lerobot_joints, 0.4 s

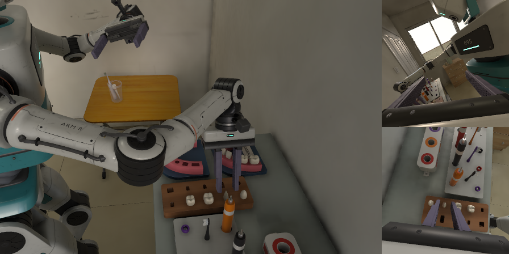R joints 79 39 -81 74 -112 105 136, 537 -348 77, -8 -32 -94, -97 23 1, 34. L joints 44 38 -27 100 -41 87 -76, 355 65 330, -44 -90 -7, -84 44 -31, 128. Torso joints 345. Base. Camera 223 -821 690, 32 73 -60, 92 -38 2
{"right_j1.pos": 79.0, "right_j2.pos": 38.6, "right_j3.pos": -80.5, "right_j4.pos": 73.9, "right_j5.pos": -111.9, "right_j6.pos": 104.6, "right_j7.pos": 136.4, "right_grip.pos": 27, "left_j1.pos": 44.2, "left_j2.pos": 37.6, "left_j3.pos": -26.6, "left_j4.pos": 100.2, "left_j5.pos": -41.2, "left_j6.pos": 86.8, "left_j7.pos": -76.4, "left_grip.pos": 100, "t1.pos": 345.1, "forward.pos": 0.0, "left.pos": 0.0, "turn_left.pos": 0.0}

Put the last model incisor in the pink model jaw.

{"right_j1.pos": 78.7, "right_j2.pos": 38.5, "right_j3.pos": -80.6, "right_j4.pos": 73.6, "right_j5.pos": -112.1, "right_j6.pos": 104.3, "right_j7.pos": 136.7, "right_grip.pos": 27, "left_j1.pos": 44.3, "left_j2.pos": 37.5, "left_j3.pos": -26.6, "left_j4.pos": 100.2, "left_j5.pos": -41.2, "left_j6.pos": 86.8, "left_j7.pos": -76.4, "left_grip.pos": 100, "t1.pos": 345.1, "forward.pos": 0.0, "left.pos": 0.0, "turn_left.pos": 0.0}
